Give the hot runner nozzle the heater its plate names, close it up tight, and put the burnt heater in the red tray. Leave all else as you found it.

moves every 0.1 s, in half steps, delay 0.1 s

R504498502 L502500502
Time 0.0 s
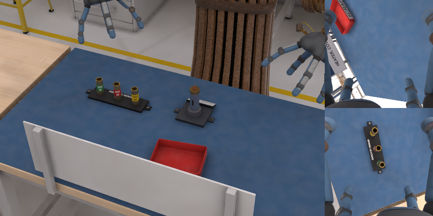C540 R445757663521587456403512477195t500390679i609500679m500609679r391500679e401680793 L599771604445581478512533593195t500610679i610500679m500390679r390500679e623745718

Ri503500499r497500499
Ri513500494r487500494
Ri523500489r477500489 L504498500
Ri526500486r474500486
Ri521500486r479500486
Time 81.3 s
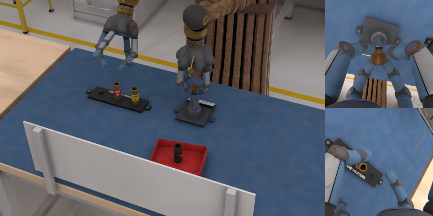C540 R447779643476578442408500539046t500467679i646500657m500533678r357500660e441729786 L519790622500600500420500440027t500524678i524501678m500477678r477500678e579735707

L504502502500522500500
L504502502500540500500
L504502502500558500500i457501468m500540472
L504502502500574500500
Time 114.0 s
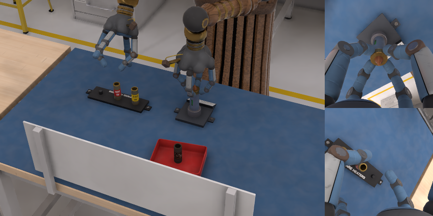C540 R447779643476578442408500539046t500467679i646500657m500533678r357500660e441728786 L519792622500600500406500534028t500524677i524500677m500476677r476500678e586735701

L502496500500554500500i458500469
L502496500500586502500r542500469
L502496500500598502500
L502496502500600500500
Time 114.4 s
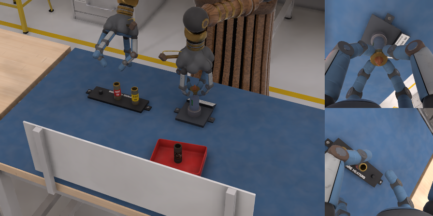C540 R447779643476578442408500539046t500467679i646500657m500533678r357500660e441728786 L519792622500600500432500573028t500524677i524500677m500476677r476500677e587735700

L502496500500600500500
L502496500500598500500
L502496502500598502500e514498482
L502496502500598502500
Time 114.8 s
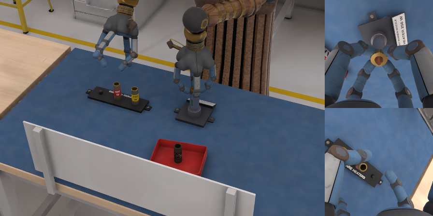C540 R447779643476578442408500539046t500467679i646500657m500533678r357500660e441728786 L519792622500600500502500600028t500524677i524500677m500476677r476500677e589735698

L502496500500598500500
L502494502500600500500
L502494502500600500500
L502496500500598502500
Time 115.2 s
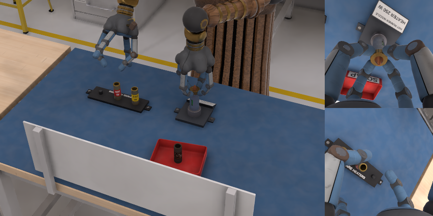C540 R447779643476578442408500539046t500467679i646500657m500533678r357500660e441729786 L519792622500600500577500563028t500524677i524500677m500476677r476500677e593735694

L502494502500598502500
L502494502500598500500
L502494500500600500500
L502494502500600500500
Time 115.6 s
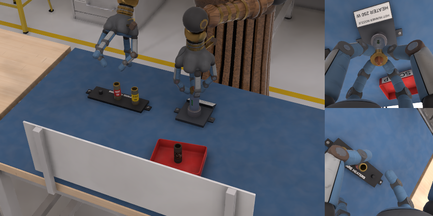C540 R447779643476578442408500539046t500467679i646500657m500533678r357500660e441729786 L519792622500600500600500492028t500524677i524500677m500476677r476500677e596734692

L502494502500598502500
L502494502500592502500
L502494502500582500500
L502494502500566500500i459501470
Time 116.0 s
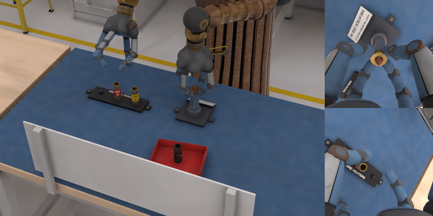C540 R447779643476578442408500539046t500467679i646500657m500533678r357500660e441729786 L519792622500600500575500434028t500524677i524499677m499476677r476501677e598734690

L502494502500550500500
L500494500500534500500i460504471m504541470r542497469
L500494500500518500500
Li459507470m506541470r542494469
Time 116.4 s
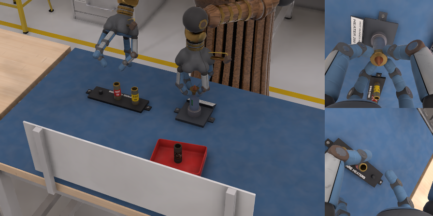C540 R447779643476578442408500539046t500467679i646500657m500533678r357500660e441729786 L519792622500600500549500413027t500524677i524495677m496476677r477504677e599733687

hold
Li458509469m507541470r541492470
L502494502500506502500
L502494502500524502500i458510468m508541469
L504494502500532500500i458511468r541491469
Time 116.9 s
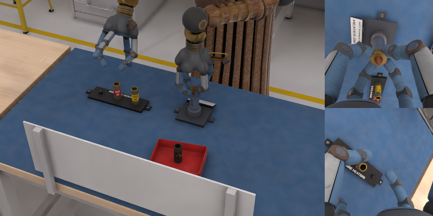C540 R447779643476578442408500539046t500467679i646500657m500533678r357500660e441729786 L519792622500600500545500411027t500524677i524495678m496477677r477504677e600733687

L504494502500520500500i458512468r540489469
Li458514468m510540469
L504494502500504502500
Li458515468m511540470r540487469
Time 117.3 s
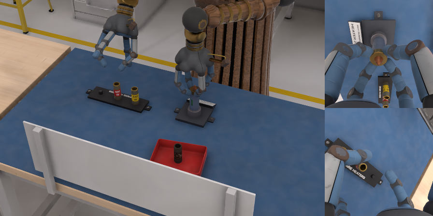C540 R446779643476578442408500539046t500467679i646500657m500533678r357500660e441729786 L519792622500600500535500406027t500524677i524495677m496477677r477505677e600733687

hold
L502494502500506500500
L502494502500512500500t499471481i458516468m512540470r540486469
L504494502500516500500
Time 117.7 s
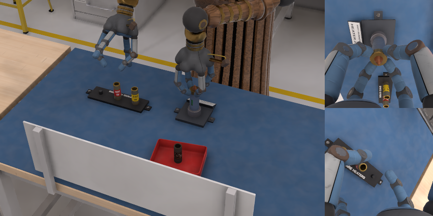C540 R447779643476578442408500539046t500467679i646500657m500533678r357500660e441729786 L519792622500600500533500406027t500524677i525495678m496477677r477503677e600732686

Lt499471481i457517467
Lt499471481i457517467m512539470r539493471
L504494500500504502500t499470481m512539471r537500474
hold
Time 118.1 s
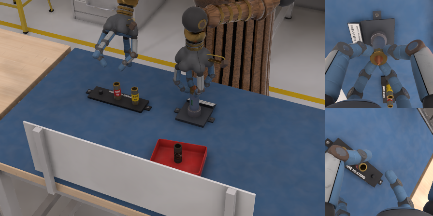C540 R446779643476578442408500539046t500467679i646500657m500533678r357500660e441729786 L518792622500600500528500404027t500525677i525497678m498477677r479493676e601732686

Lt499470480r536501474
Lt499481489i470506481m507525484r523500486
L504496500500502500500t500496498i495502498m501505498r504500498
Lt500501500i501500500m500499500r499500500
L504496500500500500500t500501500m500499500r499500500
Lt500501499i501501499m501499499r499500499
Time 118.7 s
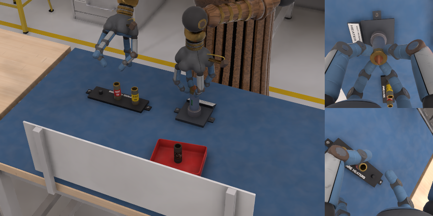C540 R447779643476578442408500539046t500467679i646500657m500533678r357500660e441729786 L518792622500600500528500404031t500526678i527496678m497476678r477493677e600732686

Lt500502499i502501499m501499499r499500499
L504490500500498502500t500508500i508502500m502492500r491502500
L504470502t500512501i513503500m502485500r483505501
L506450503i510502501m502487501r486506502
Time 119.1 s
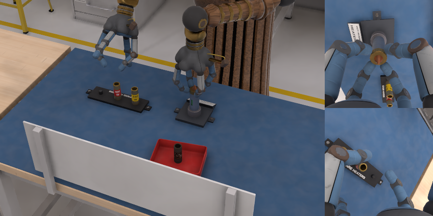C540 R447779643476578442408500539046t500467679i646500657m500533678r357500660e441729786 L519790622500600500530500405042t500532678i532498678m498470677r472494677e601732686

L510436501494496503500t500505501m501493501r492504502
L518436498487490509500r498502501
L526456499482486514500
L528472499478484518500i500501500
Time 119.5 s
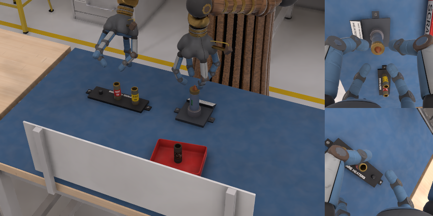C540 R446779643476578442408500539046t500467679i646500657m500533678r357500660e441729786 L520778621496600494533496406059t500540679i539499679m500460678r460499679e603734688

L530478498476482519500
L531478496475480521500
L530478498477482522500
L530478498477482522500
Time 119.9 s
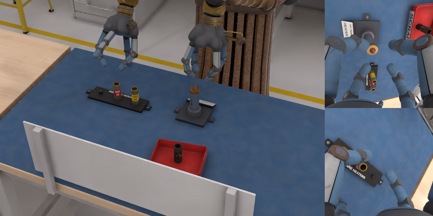C540 R447779643476578442408500539046t500467679i646500657m500533678r357500660e441729786 L527772619482595473549485414060t500540679i539500679m500460678r460499679e610743709

L530478498477482523500
L529478497479484524500
L529480497479486524500
L527484497482488520500
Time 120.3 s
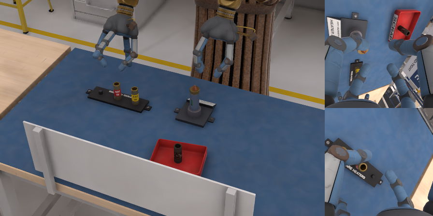C540 R447779643476578442408500539046t500467679i646500657m500533678r357500660e441729786 L532767618470585456562482424059t500540679i539500679m500460678r460499679e611746729

L518488500488490515500
L512492499493494509500
L508496499496498504500
L504498500
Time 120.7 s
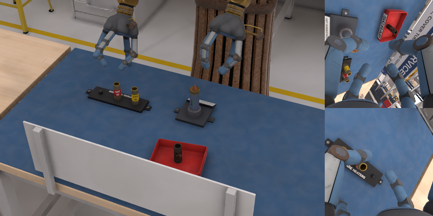C540 R447779643476578442408500539046t500467679i646500657m500533678r357500660e441729785 L535764617465578448568483429059t500540679i539500679m500460678r460499679e611747737

hold
hold
hold
hold
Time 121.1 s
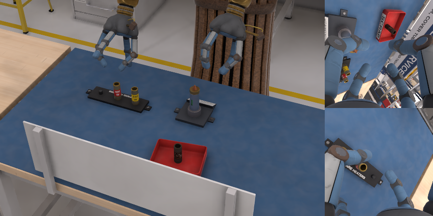C540 R447779643476578442408500539046t500467679i646500657m500533678r357500660e441729785 L535764617465577447568482429059t500540679i539500679m500460678r460499678e611747737

hold
hold
hold
hold
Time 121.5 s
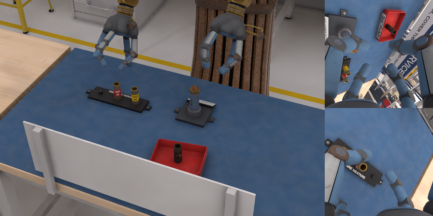C540 R447779643476578442408500539046t500467679i646500657m500533678r357500660e441729785 L535764617465577447568482429059t500540679i539500679m500460678r460499678e611747737

hold
hold
hold
hold
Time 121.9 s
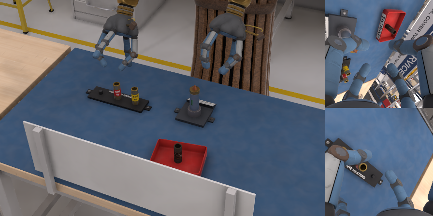C540 R447779643476578442408500539046t500467679i646500657m500533678r357500660e441729785 L535764617465577447568482429059t500540679i539500679m500460678r460499679e611747737

done
